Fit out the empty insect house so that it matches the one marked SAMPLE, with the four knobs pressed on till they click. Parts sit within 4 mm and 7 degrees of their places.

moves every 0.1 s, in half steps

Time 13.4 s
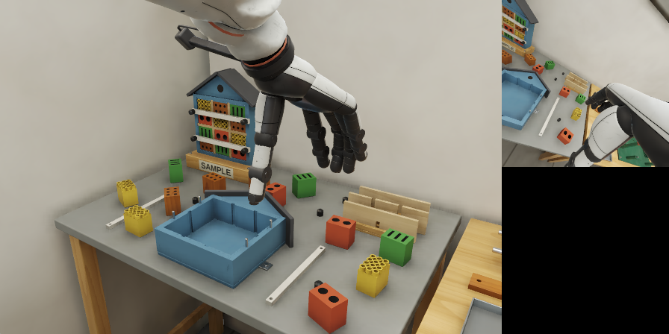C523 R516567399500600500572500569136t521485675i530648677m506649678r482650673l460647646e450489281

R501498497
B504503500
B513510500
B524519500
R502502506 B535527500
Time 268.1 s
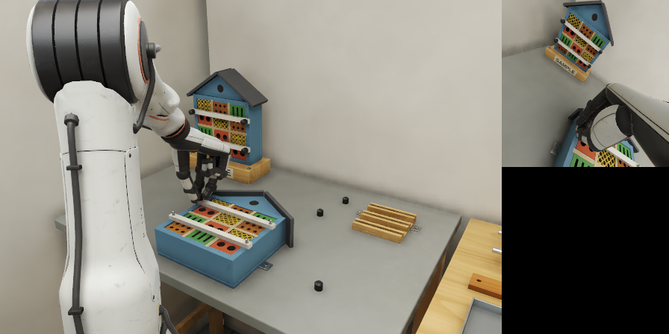C523 R466616484500600501557499582004t521551676i534574678m508577677r486561579l469560572e461516357

R502528496
R502500499500500500500
R501498497498500501500
hold
hold
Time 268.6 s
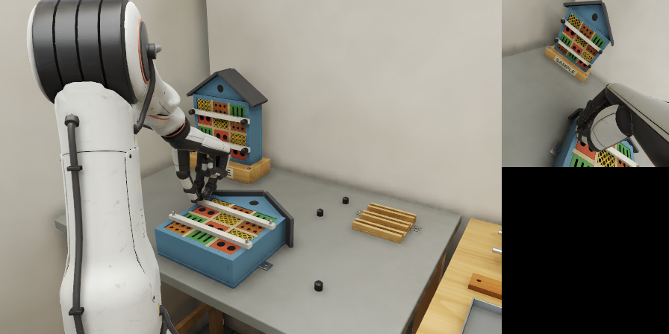C523 R466616484500600501557500582004t521550677i534574678m508577677r486561579l469560572e461516357

hold
hold
R501498497
R501496497
R501494497
R501492497t502518494i497490496m500492496l501500499
hold
Rt502520493i497488495m500490495
Rt503523492i496487495
Rt503524491i496486494m499488494
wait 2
R502492499t501512496i498493497m500494497
Rt500499500i500501500m501500500
R501490497t500499500m501501500
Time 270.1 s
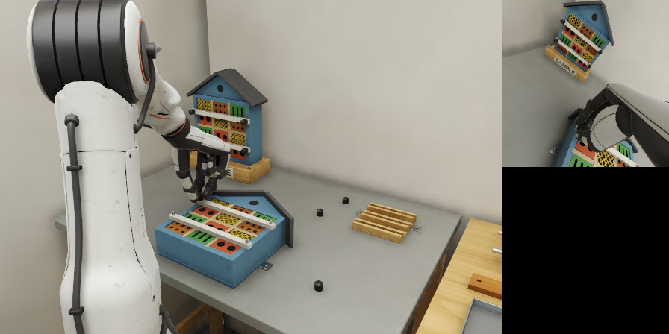C523 R467616484500600500557500582007t521549677i535576679m508578678r486561579l469560572e461515357

R501488497t500499500i499502500m500502500
R503480498t500499500i499502500m500502500
R512474499t500497500i500503500m500503500
R537472504t500493500i500512500m500509500r500499502l500499502
R564476510t500488500i500517500m500514500r500497509l501497507
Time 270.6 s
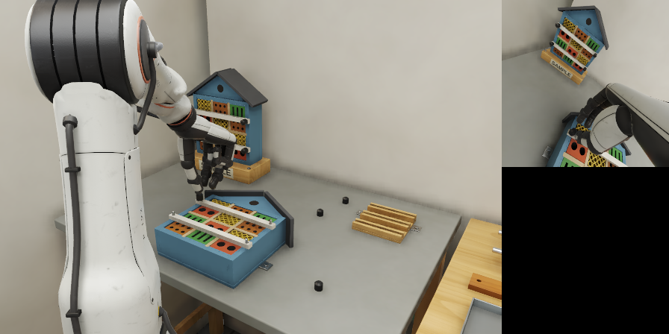C523 R472609485500600501557499582019t521544677i534584678m509585678r486560581l469559573e462515355

R591482516t500488500i499517500m500515500r500498507l501498505
R606490518t500493500l501498508
R614494519500500500500t500499500r500498505
R617494520l500499506
R620498520r500498504l500500503
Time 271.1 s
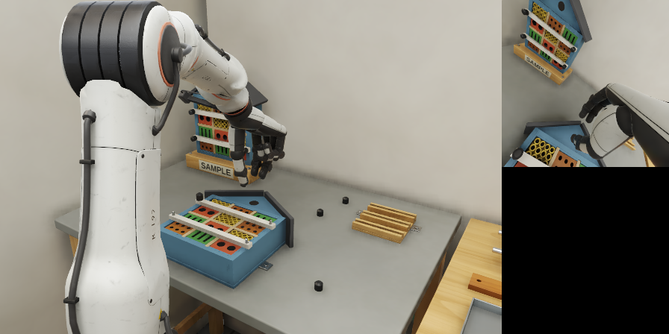C523 R501607490499600499557501582040t521536677i533597678m509597678r486556591l469556583e468517361

R620502520r500500503l501500502
R617508520503500498500l501499501
R615516521r500501502
R614530519
R603546517502500499500
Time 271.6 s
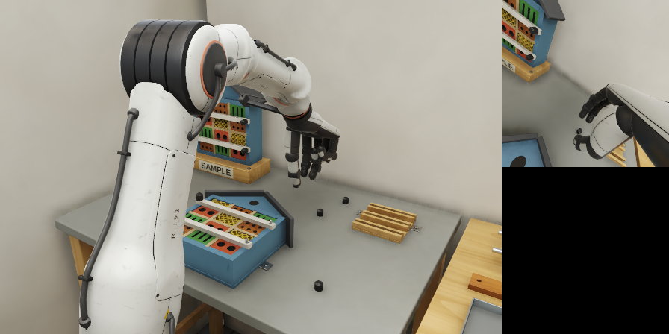C523 R530611495499600500556501583040t521536677i533597678m509597678r486557594l470555585e478522373

R578562512
R552572506503500498500
R524564500
R509546499
R499524498
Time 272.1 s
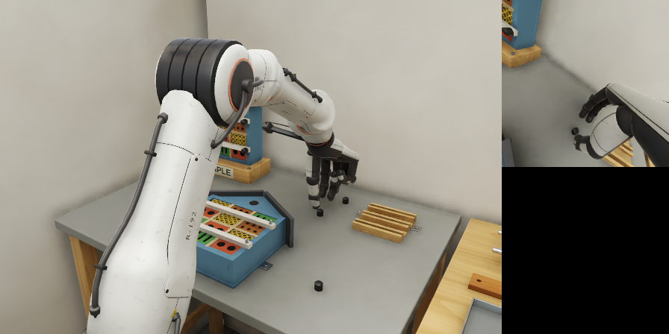C523 R543628498499600500556500583040t521536677i533597678m509597678r486557594l470555585e486528380

R496510498
R498502497
R499500498
hold
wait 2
R499506496t500505500i500494500m500495500
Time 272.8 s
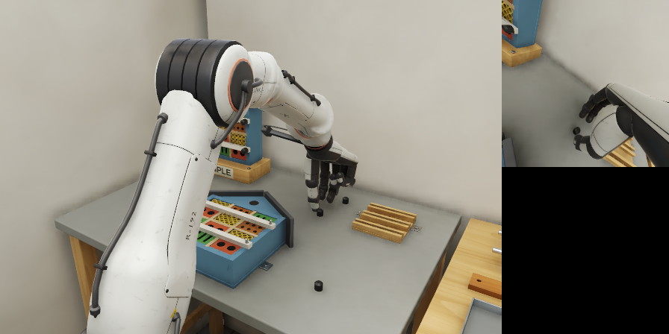C523 R543629498499600501556500583040t521536677i533597678m509597678r486557594l470555585e486528381

R498516497501500497500
R499524498t500505500i500493500m500495500
R499524498t500504500i500493500m500495500
R501520497t500504500i500494500m500495500
R501512497t500504500i500493500m500495500
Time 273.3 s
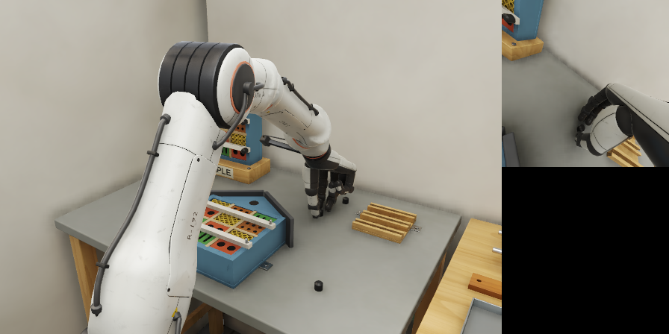C523 R543635498500600500556499583024t521543677i533587679m509589678r486557594l470555585e486529382

Rt500504500i500493500m500495500
Rt500505500i500493499m500495500
Rt500505500i500493499m500495500
Rt500505500i500494500m500495500
Rt500503500i500497500m500495500
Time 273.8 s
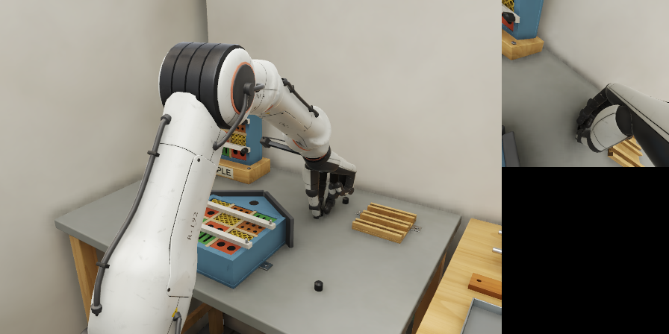C523 R543636498501600501556499583010t521548677i534578678m509581678r486557594l470555585e486530382

Rt500501500i500501500m500495500
Rt500503499i500499499m500499499
Rt501509497i499494498m500498498r500500499l500501499
R499498496t501514496i498491498m500496497r500500496l501500496
R501482497t501518495i498490497m500493497l501501496
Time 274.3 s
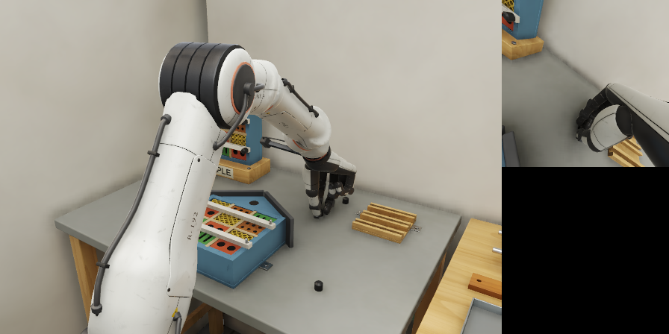C523 R543636498501600501556499583007t521550677i534576678m509579678r486557592l470556583e486529382

R501462497t501514496i498492497m500494497r500500496l501501496
R496438493t502514496i498492497m500493497r500500496l501501496
R490424485r500500496
R478414471t502515495r500501496l500501497
R466414453m499492497r499501496l500501497
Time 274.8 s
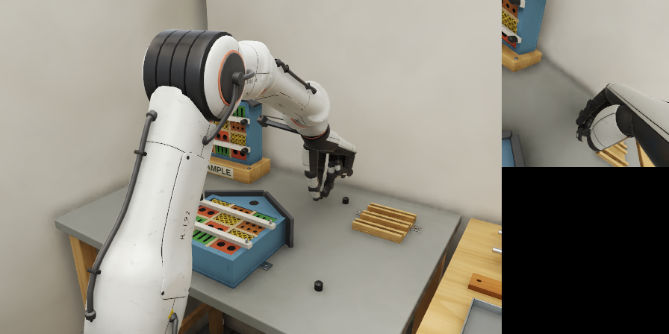C523 R540620495501600501556499583005t521551677i534576678m509580678r487557586l470557577e482524375

R452430433498500501500r499501496l500501497
R442452421i498491497r499501496l500501497
R435474414
R432488410497502502500t502515496r500502498l500501498
R434498409
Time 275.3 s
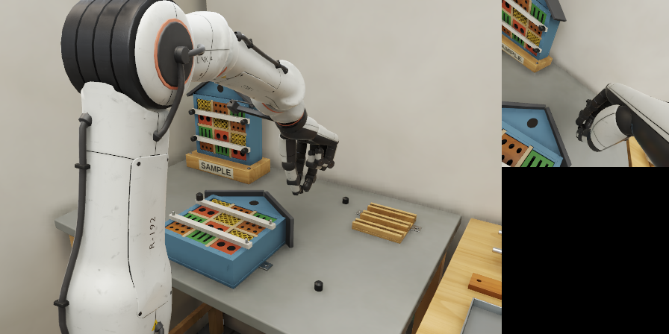C523 R524608474501600502557498582005t521551676i535575678m509579678r486558581l469559573e470515352

R436500413
R443502423r499502499
R452504436497500502500
R468512456
R483514475
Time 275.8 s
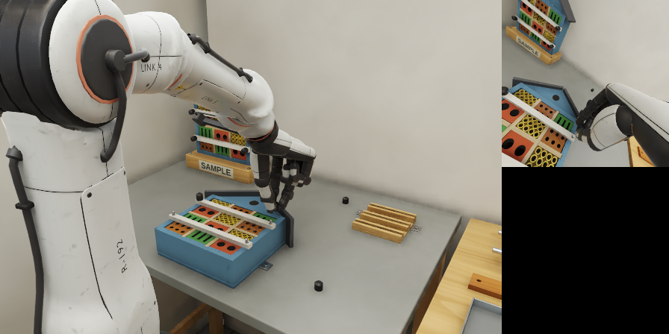C523 R510609456501600502557498582005t521551677i535575678m509579678r485560580l469559573e462513333

R492514488
R497508495
hold
hold
hold
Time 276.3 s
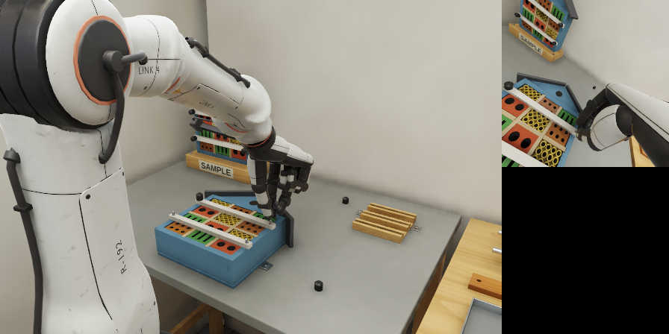C523 R509612454500600500557500582005t521551677i535575678m509579678r485561580l469559573e462513332

hold
hold
R499500498t504522492i496489495m499489494
R495502496t504524492i496488495m499487494
R494504494t504526491i496487495m499486493
R497504495t504525491
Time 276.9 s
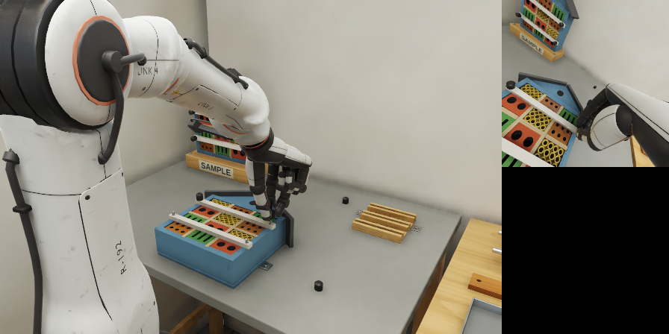C523 R508612454500600500557500582004t521552677i534575678m508579678r485561580l469559573e462513332

R499504496
R501506497i497486494
R502506499
R502508499
R501508497
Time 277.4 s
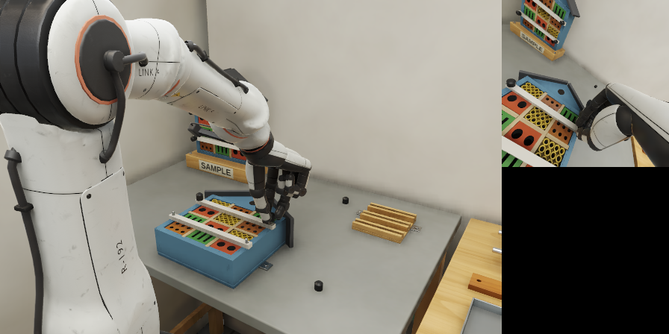C523 R508614454500600500557500582002t522552676i535572677m508579678r485561580l469559573e462513333

R501508497i496490496
R500508500
R502508499
R502508499
R502510499
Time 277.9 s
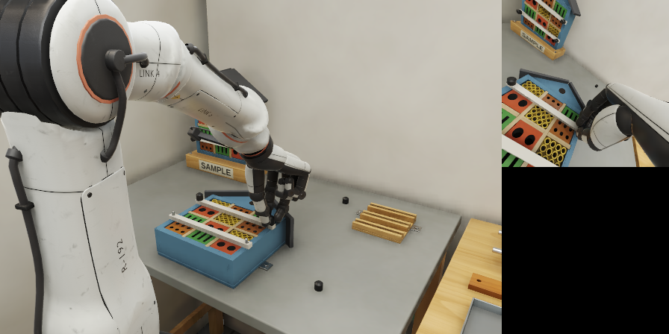C523 R508616454500600500557500582002t522552676i534573678m508579678r485561580l469559573e462513333

R502514499
R502518496
R502520496
R503522498
R503526498t502526491m500489495
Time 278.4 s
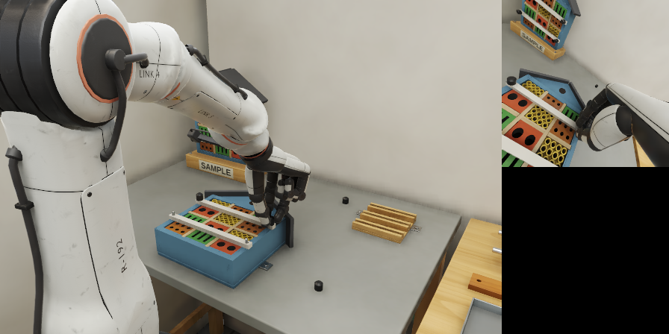C523 R508616454500600501557499582002t522551677i534572677m508578677r485561580l469559573e462513333

R502500499500500500500
R502500499498500501500
hold
hold
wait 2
R503500498
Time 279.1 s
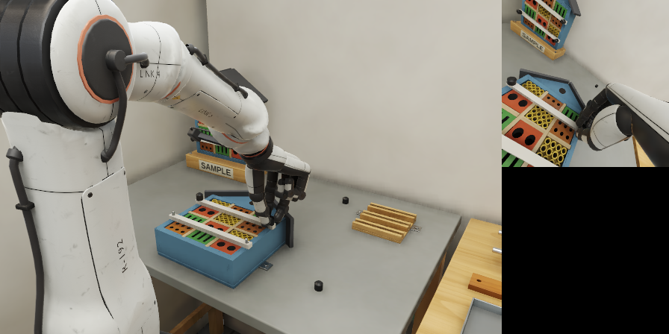C523 R508616454500600501557499582003t522551677i534572678m508578677r485561580l469559573e462513333

R503496498
R503496498
R503494498500502500500
hold
hold
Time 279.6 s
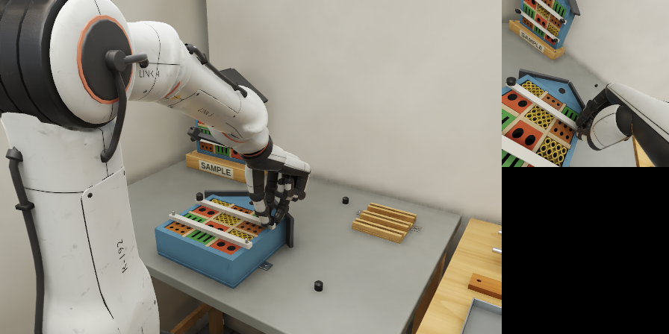C523 R508616454500600500558500582003t522552677i534573678m508579678r485561580l469559573e462513333

hold
Rt501513496i498494498m500493497
R503492498t500499500i500499500m500499500
Ri500501500m500501500
R503488498t500499500i500501500m500502500
R505474497t500499499i499502499m500502499
R509462489t500498499i499502499m500502499
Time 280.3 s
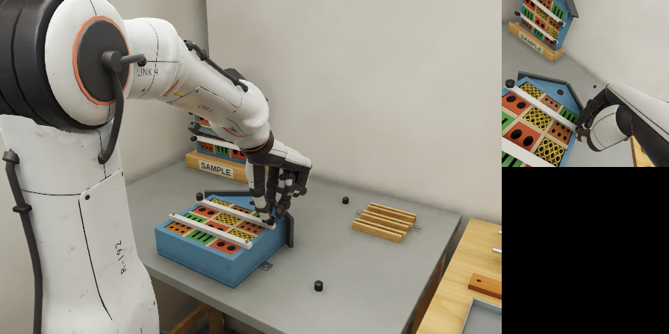C523 R509612453500600501558499582007t522550676i534575678m508581678r485561580l469559573e462513332

R527464465t500492500i500513500m500508500r500500504l501498503
R546474440500498500500t499488500i500517500m501513500r500498505l501496505
R561486418t499487500i500518500m501514500r500497510l501497507
R570498407498498501500t499493500i500511500l500499504
R569522410t500497500r500500505l501500503
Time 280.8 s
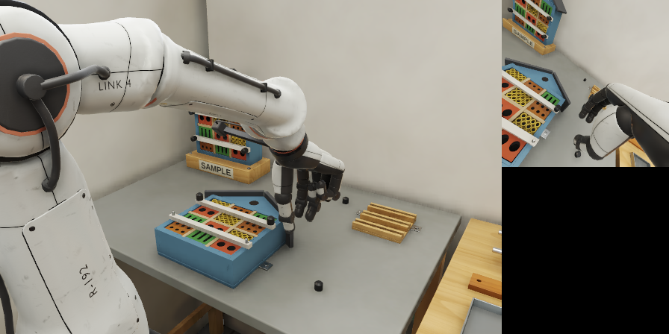C523 R523608434499600501556499583040t521536676i534596678m509597677r486557590l469556580e455515322

R563548419r500500503l501500502
R546572443r500500503l501500502
R527582465499500498500l500500503
R512572482r500500502
R504550492l501500503
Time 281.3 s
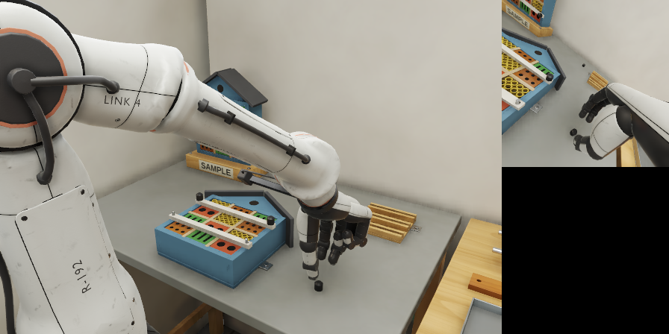C523 R531626423499600501556500583041t521535676i534597678m509598678r486558593l469555583e454514326

R501528497
R500512500499500498500
hold
hold
hold
hold
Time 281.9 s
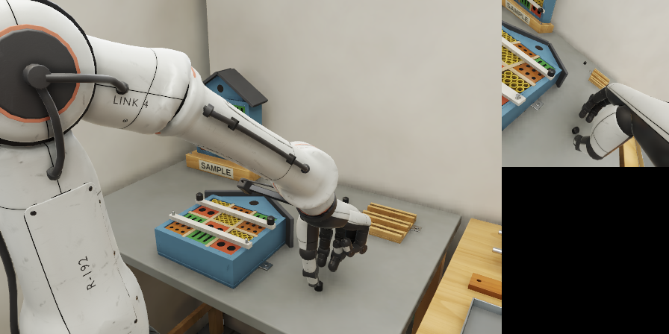C523 R531629423500600500556500583041t521535676i534597678m509598678r486558594l470555585e456514328

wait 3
R499500498
hold
R500500500
hold
hold
R497508499t500502500i500498500m500498500
R497518499t500504500i500496500m500496500
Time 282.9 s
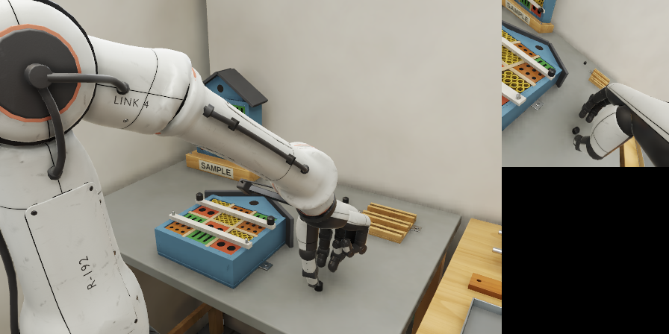C523 R531630423500600500556500583040t521536676i534597678m509597678r486558594l470555585e456514328

R497526499t500504500i500496500
R500526500t500504500i500496500m500496500
R500520500t500503500i500496500m500496500
R500512500t500503500i500496500m500496500
R499506498t500503500i500496500m500496500
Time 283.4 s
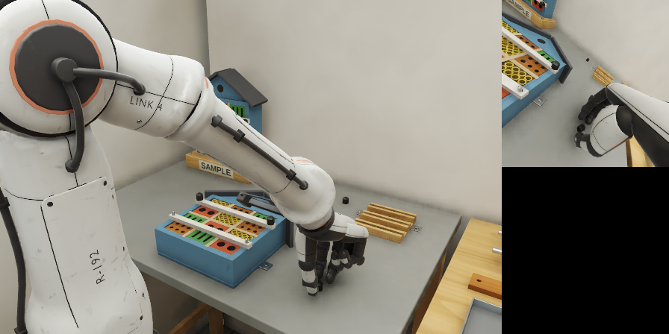C523 R531636424500600500556500583028t521541676i534590678m509591678r486558594l470555585e459513331

Rt500503500i500496500m500496500
Rt500504500i500496500m500496500
Rt500504500i500495500m500496500
Rt500504500i500495500m500496500
Rt500504500i500495500m500496500
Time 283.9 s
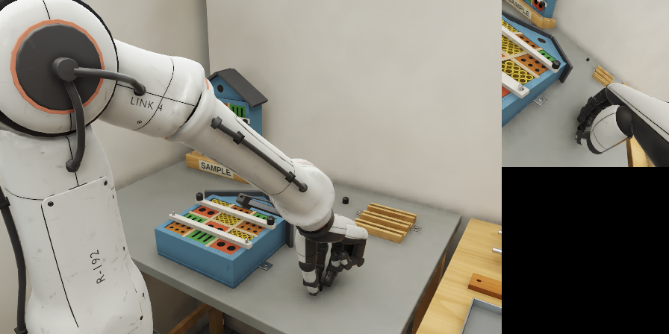C523 R531636423500600500556500583016t522547676i534583678m509584678r486558594l470555585e459513331

Rt500504500i500495500m500496500
Rt500504500i500495500m500496500
Rt500504500i500495500m500495500
Rt500501500i499499500m500499500
Rt500506498i499498499m500498499r500500498l500500498
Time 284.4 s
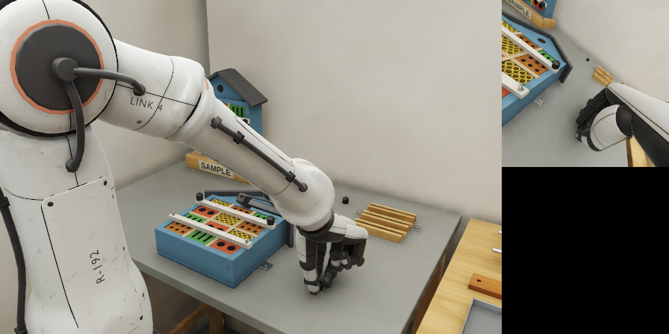C523 R531636424500600500556500583008t522550677i534578679m509580678r486558594l470555585e459513331

Rt501512496i498496498m500496497r500500496l500500496
Rt501515495i498493497m500494497r500500496l501500496
Rr500500496l501501496
Rt501514496i499492497m499493497r500500496l501501496
R500496500r500501496
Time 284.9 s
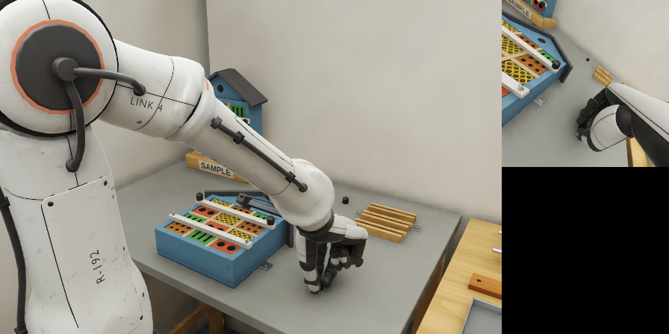C523 R531636423500600500556500583006t522552676i533578678m509580678r486557588l470556579e459513331

R500478500r500501496l500501497
R499456498r500501496l500501497
R493428500
R482410505m500492497r500501496l500501497
R458402514
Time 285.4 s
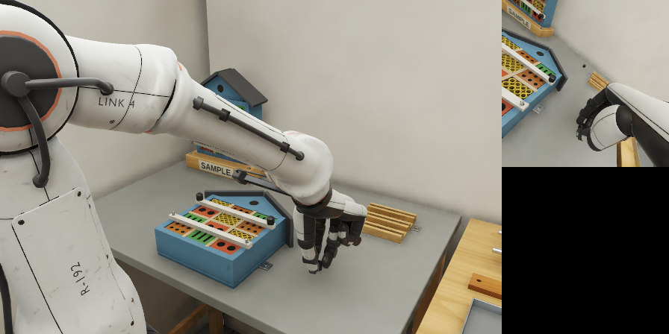C523 R529622424500600501556499583005t522552676i534577678m508580678r486558583l469558575e452515324

R432412521
R406440529r499502498l500501499
R393472534
R393494534499502503500
R408504528
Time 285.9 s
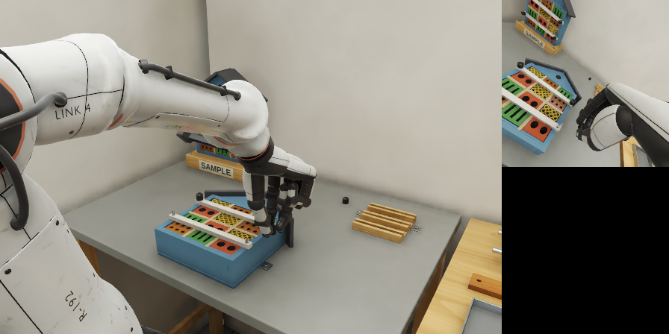C523 R505608432501600500557499582005t522552676i534577678m509580678r486560580l469559572e452518309

R434510520
R462516511
R482514505
R494508502
R500504500
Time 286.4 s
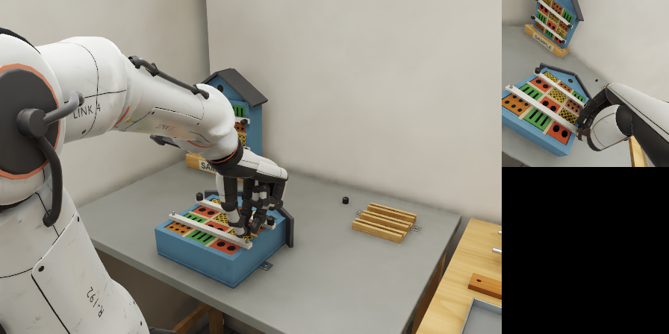C523 R495611435500600500558500582005t522552676i534577678m509580678r486560580l469559572e457518309

hold
hold
hold
hold
R499502498t501520493i497490496m499489494
R499508498t502522492i497489496m499488494
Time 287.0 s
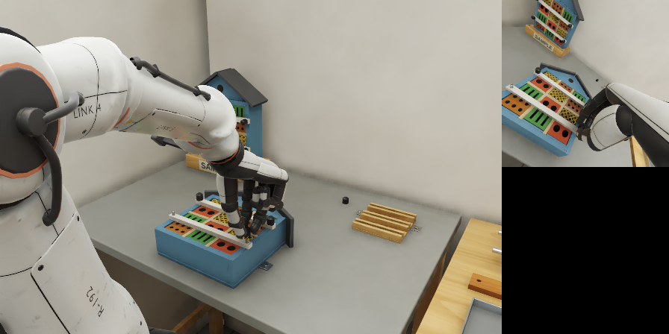C523 R495612435500600500557500582005t522552676i534577678m509580678r486560580l469559572e457518309

R499510498t502523492m499487494
R500508500i497489496
R502506499
R502508499
R502508499
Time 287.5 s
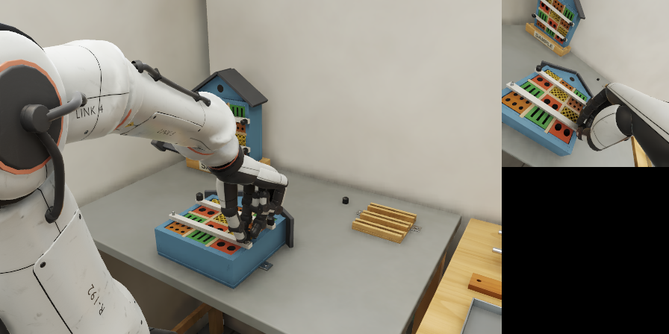C523 R495614435500600500557500582004t522553676i533577678m508580678r486560580l469559572e457517310

R500510500
R499508498
R501508497
R502508499
R502512499
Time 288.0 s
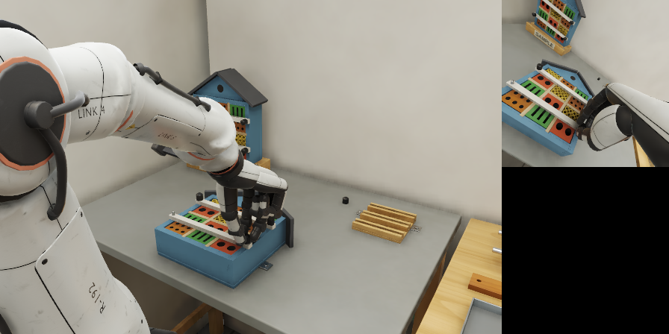C523 R495616435500600501557500582004t522553676i533577678m508579678r486560580l469559572e457517311

R501514497
R501518497
R501520497t501523492r500501499
R501522497t502523491m500489495
R501526497
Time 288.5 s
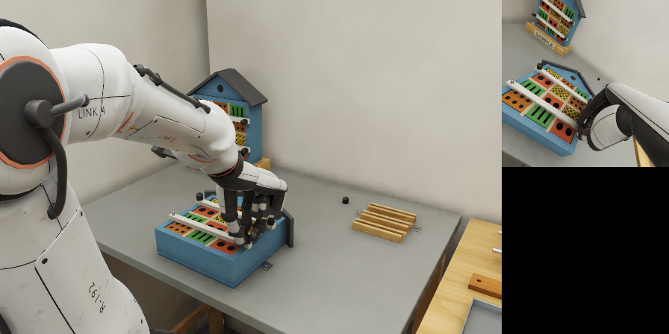C523 R495617435500600501557499582004t522552676i533576677m508579677r486561579l469559572e457517311

R501500502500500500500
R501498497498500501500
hold
hold
hold
hold
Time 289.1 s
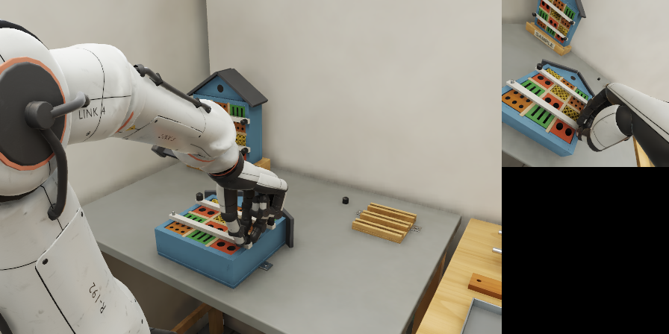C523 R495617435500600501557499582004t522552676i533576677m508579677r486561579l469559572e457517311

R501498497498502501500
R501496497
R501494497
hold
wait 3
R501492497t501512496i499494498m500494497
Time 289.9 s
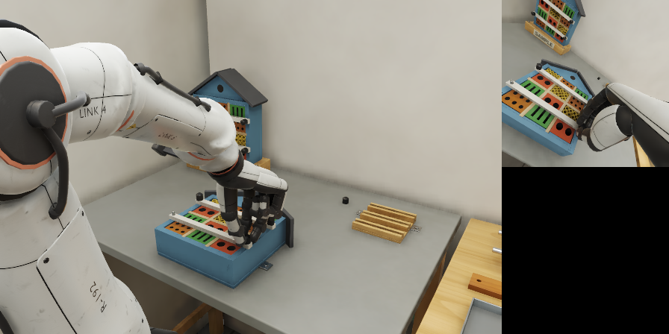C523 R495616435500600500558500582004t522552676i533576678m508579677r486561579l469559572e457517311

Rt500499500i500499500m500499500
R500490500i500501500m500501500
R500488500t500498500i499501500m500501500
R503478501t500498500i499502499m500502499
R507470507t500498500i500502499m500502499
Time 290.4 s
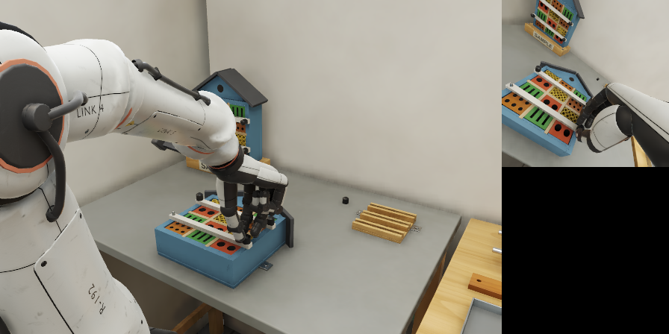C523 R495613435500600501558500582009t522550676i533579677m508582677r486561579l469559572e457517310

R523470528t500492500i500512500m500508500r500498505l501498503
R541478547t499487500i500517500m500513500l500498504
R560484568500498500500i500515501m501512501r500497510l501497508
R570490583l500499505
R578494590m501503500r500500505
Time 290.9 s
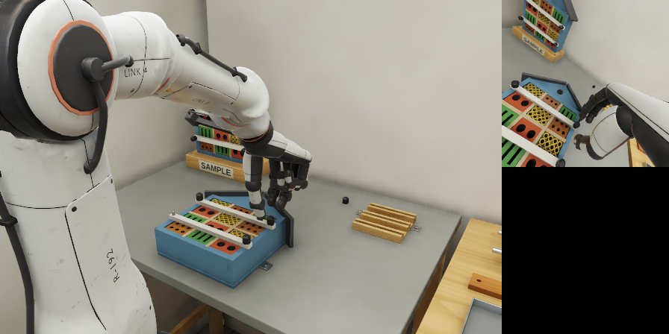C523 R509608452499600499557501582038t521537676i533597678m509596678r486557589l469556580e460514327

R578496590r500500503l501500502
R579496589m500501500r500500503l501500502
R578498587l501500502
R576498588r500499502l500500502
R579500592l500500502
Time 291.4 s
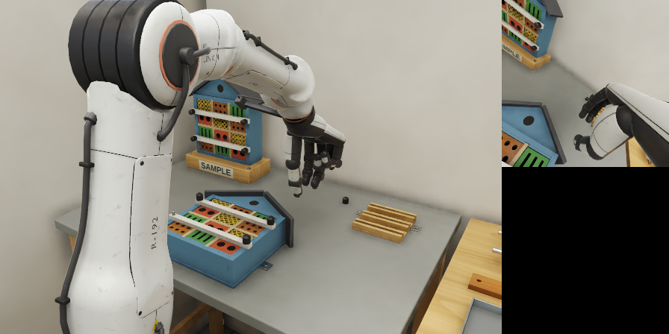C523 R531608477498600499557502582040t521536676i533597678m509597678r486557593l469556583e472516355

R578500590503500498500r500500501
R578502587l501499501
R576508588505500497500l501499501
R575516587
R573528583
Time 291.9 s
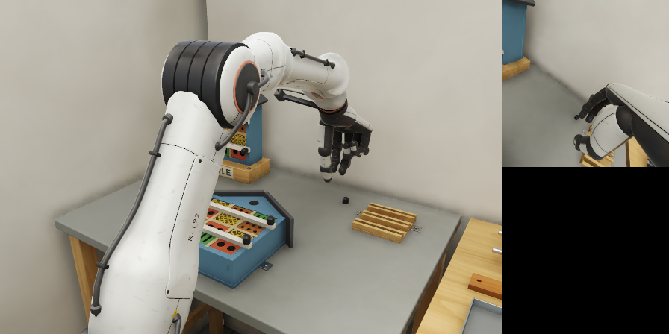C523 R552611502499600499556502583040t521536676i533597678m509597678r486557594l470555585e487529381

R568542580
R553562561503498498500
R537570540
R518560519
R504542507
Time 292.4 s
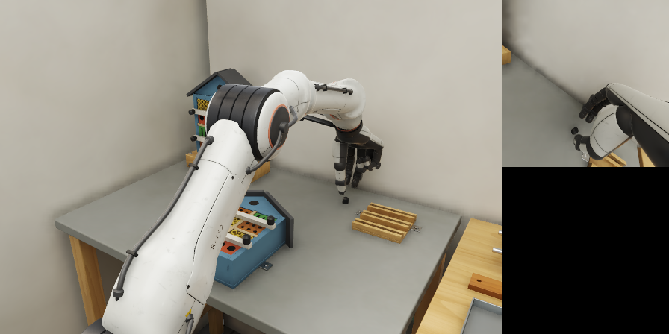C523 R563627514499600499555502583040t521536676i533597678m509597678r486557594l470555585e498546396

R500522500
R499510498
hold
R501498497
hold
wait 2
